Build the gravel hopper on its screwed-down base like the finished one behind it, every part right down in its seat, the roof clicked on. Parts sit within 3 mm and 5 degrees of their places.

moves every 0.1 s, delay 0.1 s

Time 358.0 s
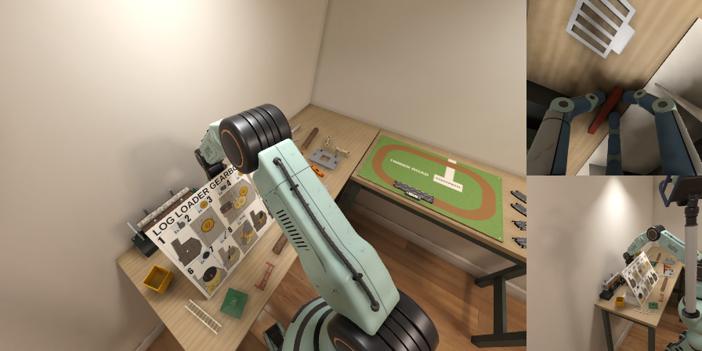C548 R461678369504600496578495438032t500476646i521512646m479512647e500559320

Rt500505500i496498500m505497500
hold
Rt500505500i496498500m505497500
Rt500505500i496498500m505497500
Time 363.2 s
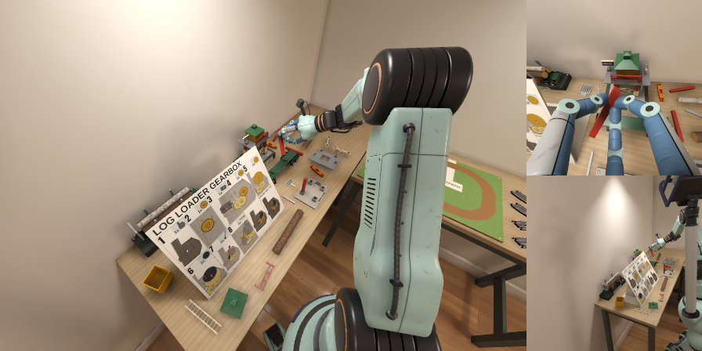C548 R523622409424555535564552557007t500482647i506505645m494506643e556536319

R526518490518497503500
R526520490519498502500
R526522490519498502500
R526524489518499502500
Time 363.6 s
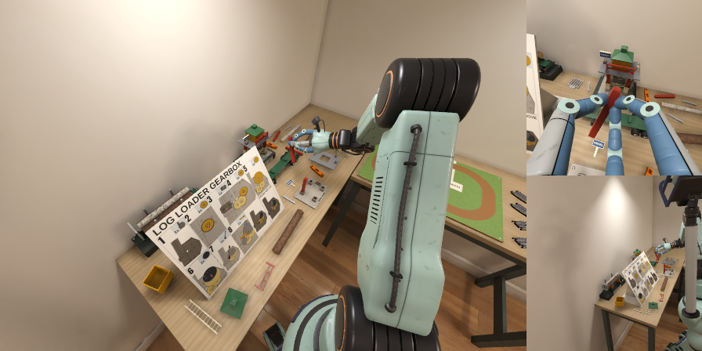C548 R535629404420538546559535573007t500482647i506505645m494505643e564540322

R528526488518499503500
R530528488519499504500
R532529488518499504500
R532528489516500505500
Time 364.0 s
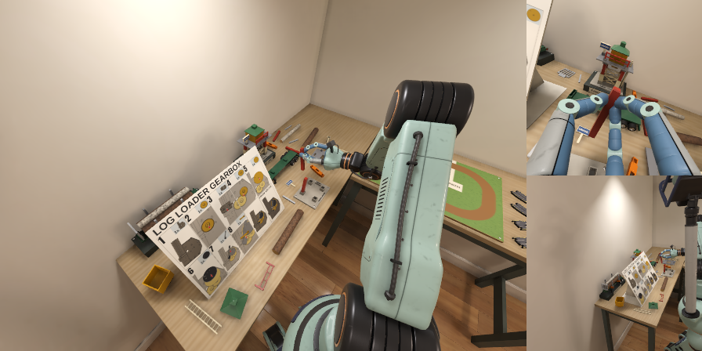C548 R547640400418521553556516581007t500482647i506505645m494505643e575552329

R529526491514501506500
R519522494510500505500
R508516497506500503500i498492498m505490495
R502508498
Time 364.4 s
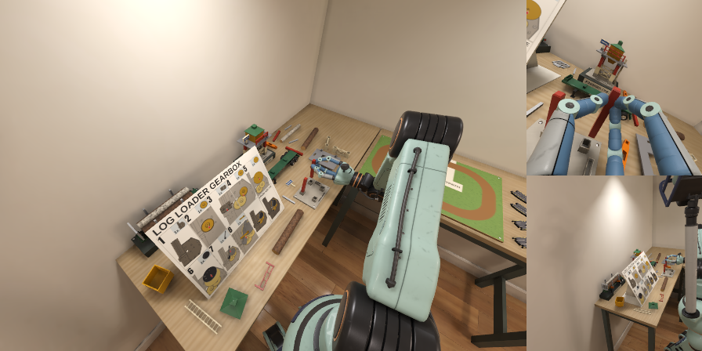C548 R559651396417503556556504583007t500482647i506505645m494505643e587570333

R500503499
hold
hold
hold
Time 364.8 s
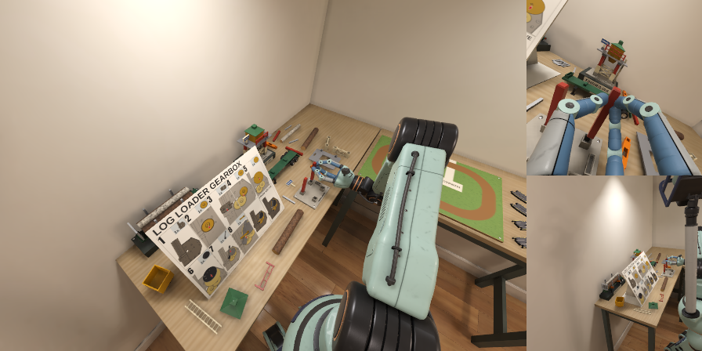C548 R560653395417501556556502583007t500482647i506504646m493505643e588573334

R501504500500500503500
R502508500501500505500
R502509500501500505500
R501508500
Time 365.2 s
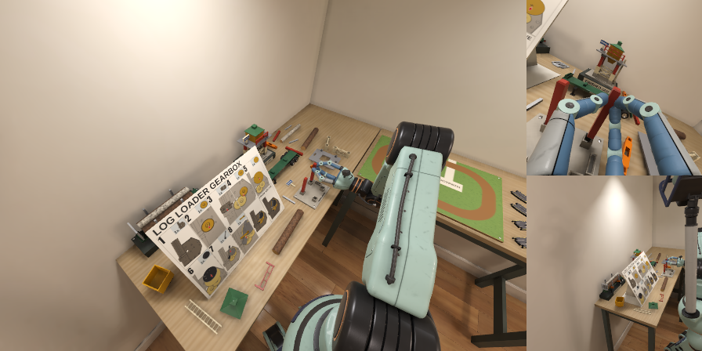C548 R560655395417497556556504583007t500482647i506504646m494505643e589576335

R500507500500500501500
R499507500
R500508500
R500509500
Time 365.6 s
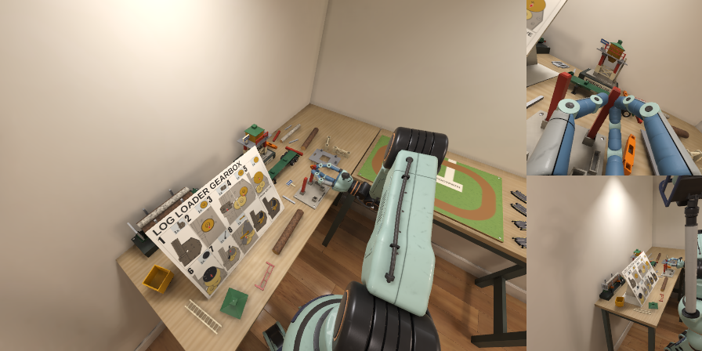C548 R560657395417495556556505583007t500482647i506504646m494505643e590580336

R500508500t499514493i498492497m504491495
R500506500
R500504499
hold
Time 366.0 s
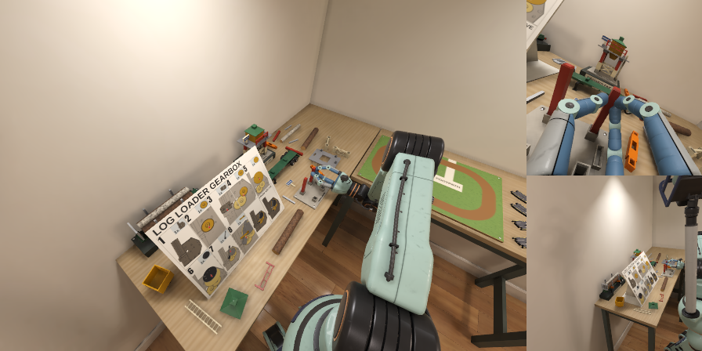C548 R560661395417495556556505583007t500482647i506504646m494505643e590583336

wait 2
Rt500507497i499496498m502495498
Rt500501500i499500500m500500501
Rt500498500i502501500m498501500
Rt500496500i504502500m496502500
Rt500492499i513507500m490505501
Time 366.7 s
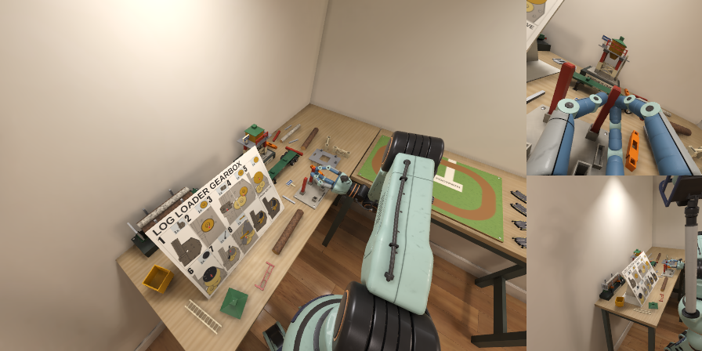C548 R560661395417495556556505583009t500481648i507505646m494506644e590583337

Ri513507500m488505502
Rt500499500i509505501m491504503
Rt500502500m495502502
R502500499
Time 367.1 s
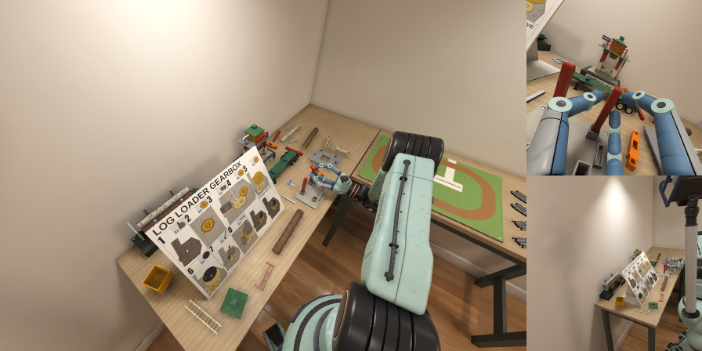C548 R560661395417495556556505583031t500473647i519512646m482511645e590583337

R506500496m498500501
R511499493t500501500
R515498490
R517496489
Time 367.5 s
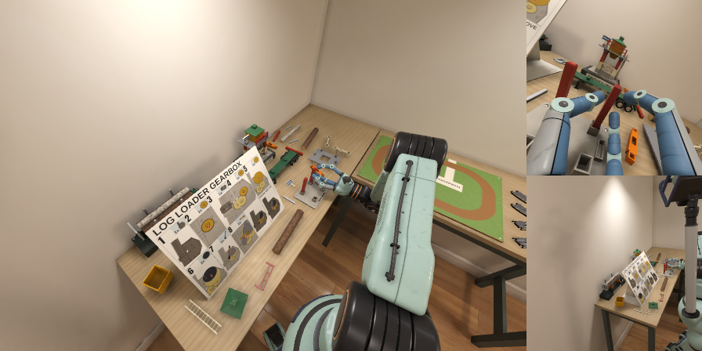C548 R562661394417495556556505583032t500475647i520512647m480511647e592583335

R516494489
R512494492
hold
R502499500
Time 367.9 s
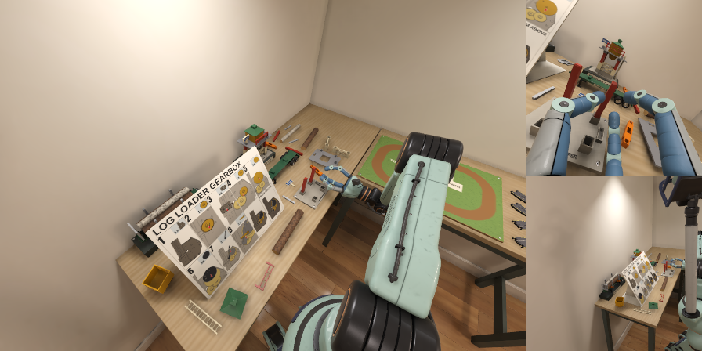C548 R569659389417495556556505583032t500476647i520512647m479511647e597581333

hold
R500500500
hold
hold
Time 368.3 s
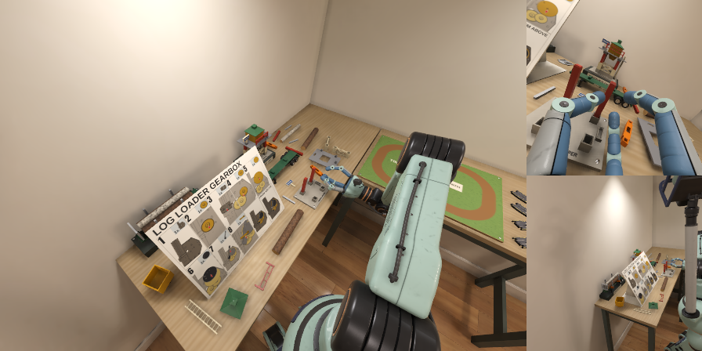C548 R570659389417495556556505583032t500476647i520512647m479511647e597581332

R500492500t500495500i505502500m495503500
R500484500
R500482500
R500485500
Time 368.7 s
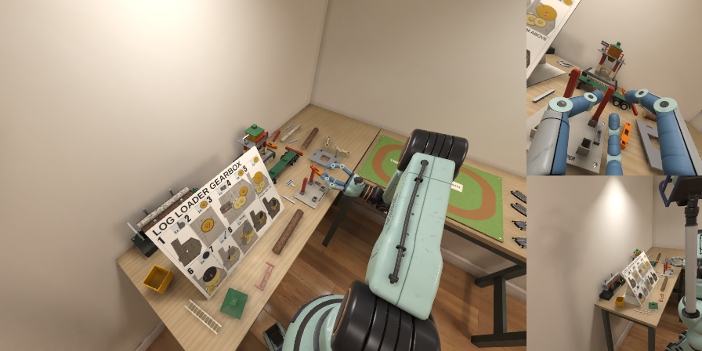C548 R570655389417495556556505583039t500472647i524514647m476513647e596578332

R500491500
hold
hold
hold
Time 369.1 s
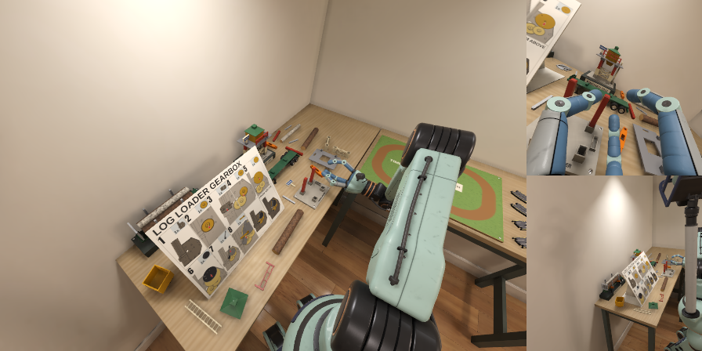C548 R570651389417495556556505583042t500471647i525514647m475514647e596574331

B501498500
B504493500
B510486500
B515479500
B520474500
